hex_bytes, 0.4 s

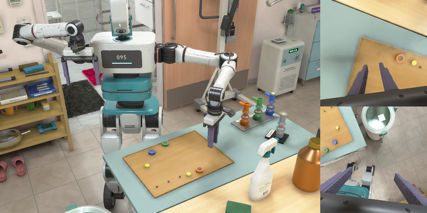R -375 669 1412, 0 100 0, -100 0 4, 128. L 226 928 1269, 0 100 1, -55 1 -83, 35. Base. Camera 1030, -1 50 87, 100 2 0

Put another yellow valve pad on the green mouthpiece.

800800800800800800000711CA890F800800800BAA800800800
